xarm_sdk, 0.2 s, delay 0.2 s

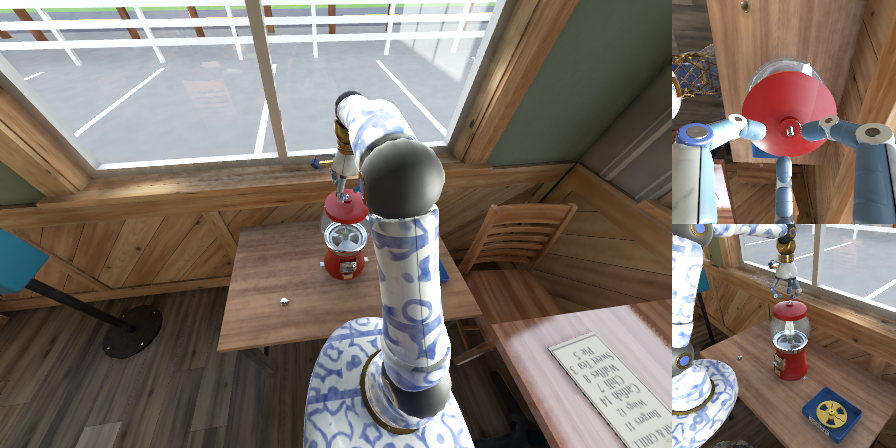R 547 45 423, 1 1 -100, 90 -44 0, 42, tips 0 -30 132, 25 14 132, -25 14 132. Base. Head -7 49. Camera 18 142 884, 66 -8 -75, -12 -99 0
arm.set_servo_cartesian([546.7, 45.4, 422.6, 179.9, -0.7, 63.6])
arm.set_gripper_position(253)
arm.move_thumb(0.0, -29.9, 132.0)
arm.move_index(25.2, 14.3, 131.7)
arm.move_middle(-24.9, 14.3, 131.8)
base.move(0.0, 0.0, 0.0)
head.move(-7.0, 48.6)

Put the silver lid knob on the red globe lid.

arm.set_servo_cartesian([497.6, 85.4, 413.4, 180.0, -0.1, 79.2])
arm.set_gripper_position(261)
arm.move_thumb(0.0, -29.6, 131.8)
arm.move_index(26.2, 15.1, 132.0)
arm.move_middle(-25.1, 14.5, 131.9)
base.move(0.0, -0.1, 0.0)
